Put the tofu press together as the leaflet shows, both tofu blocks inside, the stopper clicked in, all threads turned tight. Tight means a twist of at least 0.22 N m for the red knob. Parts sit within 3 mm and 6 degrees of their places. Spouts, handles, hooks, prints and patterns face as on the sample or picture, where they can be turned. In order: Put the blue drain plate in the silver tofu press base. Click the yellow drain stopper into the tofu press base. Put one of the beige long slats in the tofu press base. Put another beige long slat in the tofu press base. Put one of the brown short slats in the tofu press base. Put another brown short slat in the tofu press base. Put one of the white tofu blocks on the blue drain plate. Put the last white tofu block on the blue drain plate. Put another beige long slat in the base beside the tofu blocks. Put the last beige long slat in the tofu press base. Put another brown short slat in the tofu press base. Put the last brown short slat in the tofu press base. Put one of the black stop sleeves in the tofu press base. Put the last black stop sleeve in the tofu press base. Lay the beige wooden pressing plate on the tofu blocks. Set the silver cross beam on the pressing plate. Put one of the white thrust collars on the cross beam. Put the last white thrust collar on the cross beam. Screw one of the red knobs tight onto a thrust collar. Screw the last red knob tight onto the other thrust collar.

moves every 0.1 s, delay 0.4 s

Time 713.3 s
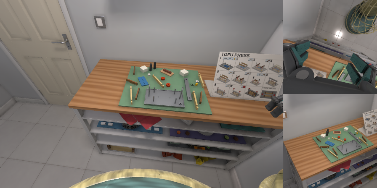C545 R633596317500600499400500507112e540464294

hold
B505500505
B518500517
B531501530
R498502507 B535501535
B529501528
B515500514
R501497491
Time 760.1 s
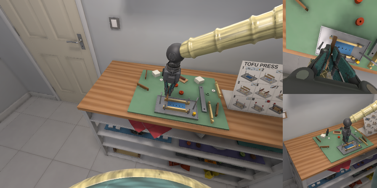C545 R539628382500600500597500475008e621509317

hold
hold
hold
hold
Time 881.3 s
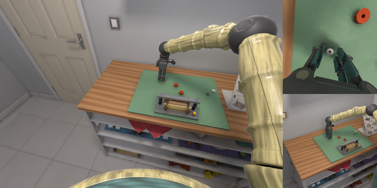C545 R541652448500600499476499403037e585539350

hold
R500500500500500500463
hold
hold
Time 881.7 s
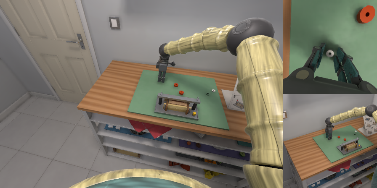C545 R541654448500600500476500403037e585540351

hold
hold
hold
R500496499
R499490499e503496498
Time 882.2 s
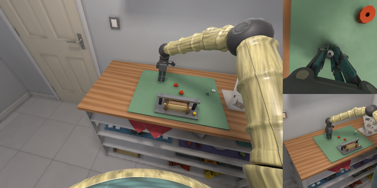C545 R541654448500600500476500403018e585540351

R498483493e507489495
R497478483
R496474470
R494473459
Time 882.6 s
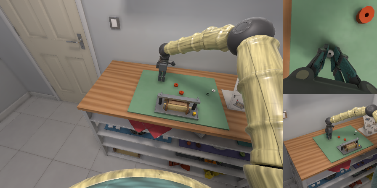C545 R541653448500600500476500403018e585540351

R492472452
R492474449e516461475
R492475448e515464474
R493475448e513465473
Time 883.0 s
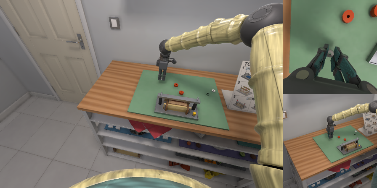C545 R539644438500600500476500403018e589531346

R492475448e511467473
R491476449e510469473
R492480452e508472475
R494484456e506476478
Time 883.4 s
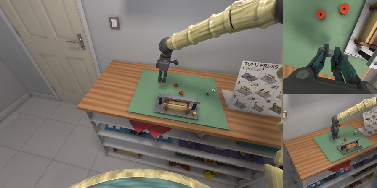C545 R536632417500600501476501403018e595512335

R495490463e504483482
R495497471e502489488
R497503480
R498506491
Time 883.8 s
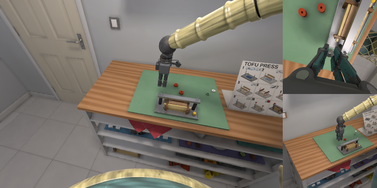C545 R532623396500600501476501403018e599498323

R499506497
hold
hold
hold
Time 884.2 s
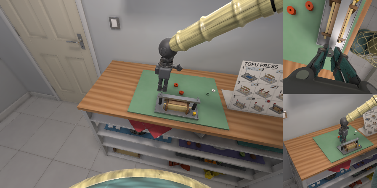C545 R530622384500600500476500403018e599492317

hold
hold
R500504500
R500508500
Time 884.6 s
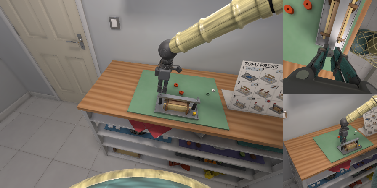C545 R530623384500600499476499403018e599493318

R499508500
R499506500
R500503499
hold
hold
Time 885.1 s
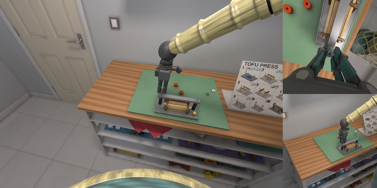C545 R530625384500600500476499403018e599493318

hold
R499504500
R499508500
R500509500
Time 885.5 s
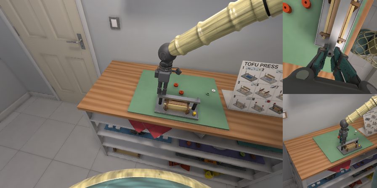C545 R530626384500600500476500403018e598494319

R500508500
R500506500
R500504500
hold
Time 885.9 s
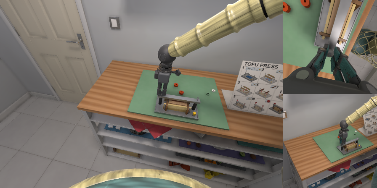C545 R530629384500600500476500403018e598494320

hold
R499500500500500500519
hold
hold
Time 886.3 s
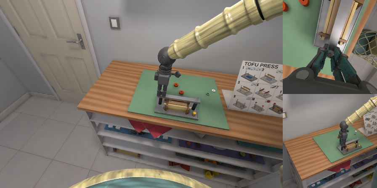C545 R530631384500600499476499403018e597495321

hold
R500498500
R501491500
R503484500e509496492
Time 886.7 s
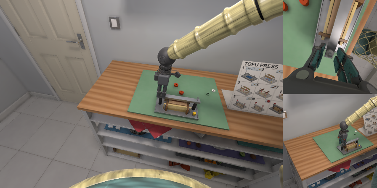C545 R530631384500600499476499403037e597495321

R514478504500497500500e520497488
R529477509500493500500e530501485
R545485514500488500500e540509485
R556497517500483500500e545519488
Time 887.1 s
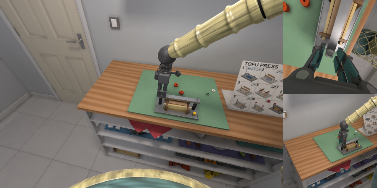C545 R530629384500600500476500403037e597495320

R560506519500480500500e545525491
R560510520500478500500e542528492
R559512519500475499500e539529492
R559512519500474499500e536530492
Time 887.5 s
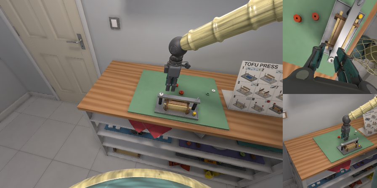C545 R545621389500600500490500401037e610496315

R559511519501474499500e533529491
R559511519501473500500e530528491
R559511519500473499500e527528492
R559511520500474499500
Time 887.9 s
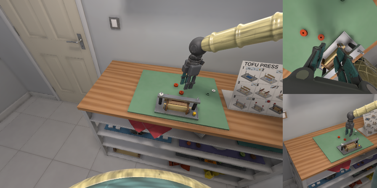C545 R572626396499600499525500403037e629508310

R559513520501476499500
R557514519501477500500
R551516517501481499500e513525499
R544519515501485499500
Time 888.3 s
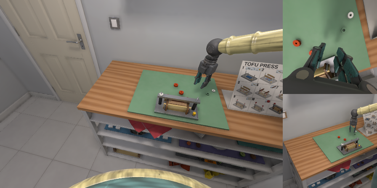C545 R598631404500600499561500421037e642521306

R532522511500488499500
R520521508501492499500
R508517504501496499500
R502511501
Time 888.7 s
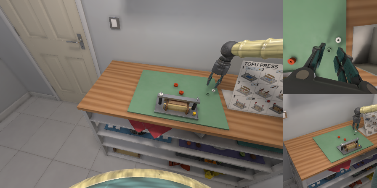C545 R622637411499600500582500443037e649532304

hold
R499500500
hold
hold
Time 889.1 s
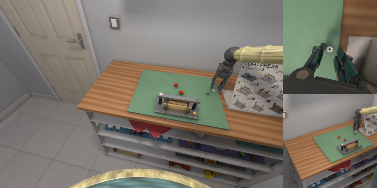C545 R630646414500600500588500452037e651538306

R499500500
R499501500
R499505500
R499509500
R499513500
R499514500
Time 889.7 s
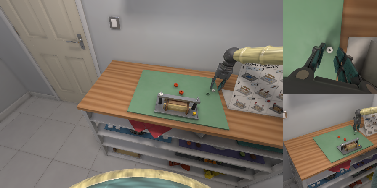C545 R630647414500600500588500452037e651539306

R499510499
R500506499e503507500
Re503505499
hold
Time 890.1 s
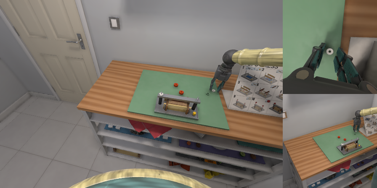C545 R630650414500600500588500452037e650540308

hold
hold
R499499500
R499499500500500500463
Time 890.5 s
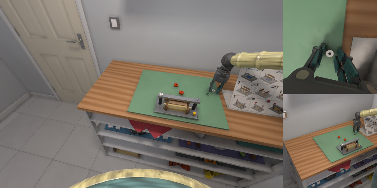C545 R630654414500600500588500452037e651543308

hold
hold
hold
R499499500
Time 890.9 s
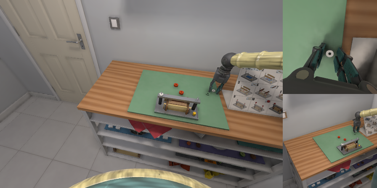C545 R630654414500600500588500452037e651543308

R499493500
R498486499
R493477493
R485471486
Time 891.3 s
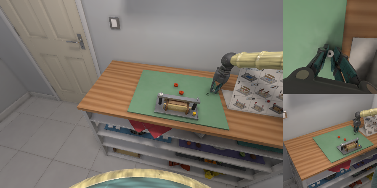C545 R630654414500600500588500452018e651543308

R474468478
R465470470e506480480
R460473466
R459476464
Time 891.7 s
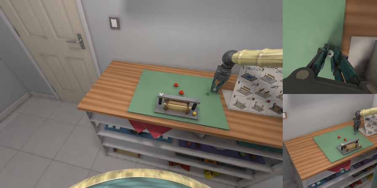C545 R629649413500600500588500452018e651540306

R459477464
R458478464e502484485
R458478464e501486487
R459480465
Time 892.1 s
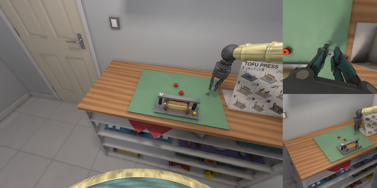C545 R615636402501600501588500452018e653530298

R462484468
R466488471
R473495477
R479501482
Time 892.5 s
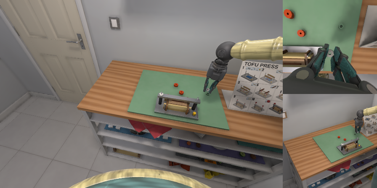C545 R597626387501600501588500452018e654522290

R487506490e500502502
R494507496e502505503
Re502503501
R500501500
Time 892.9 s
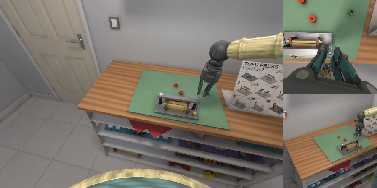C545 R583621375501600501588500452018e652516288

hold
hold
hold
R499502500
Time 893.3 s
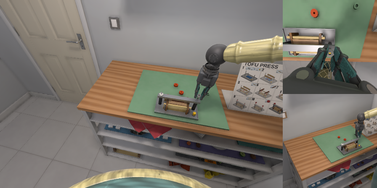C545 R579623372500600500588500452018e652517289

R499505500
R499506500
R500506500
R500505500
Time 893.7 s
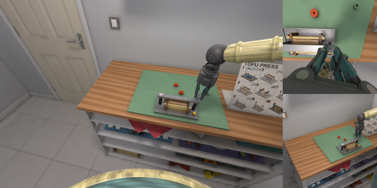C545 R580623372500600500588500452018e652517289

R499504500
hold
hold
hold
